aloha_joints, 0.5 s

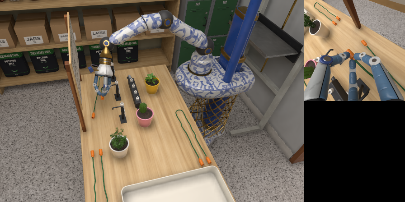R joints 3 49 10 63 34 54 71, 714 175 120, 26 58 -77, 17 -81 -56, 11, tips 0 -21 147, 9 1 146, -10 0 146. Torso joints 494. Base. Camera 752 1067 953, -23 -66 -71, -96 28 5
[0.046, 0.852, 0.181, 1.105, 0.593, 0.939, 1.242, 0.08, 0.000, -0.021, 0.147, 0.009, 0.001, 0.146, -0.010, 0.000, 0.146, 0.494, 0.000, 0.000, 0.000]

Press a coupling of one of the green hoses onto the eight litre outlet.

[0.269, 0.695, 0.372, 1.324, 0.533, 0.884, 0.604, 0.00, 0.000, -0.021, 0.147, 0.000, 0.000, 0.142, -0.001, -0.002, 0.141, 0.493, 0.000, 0.000, 0.000]
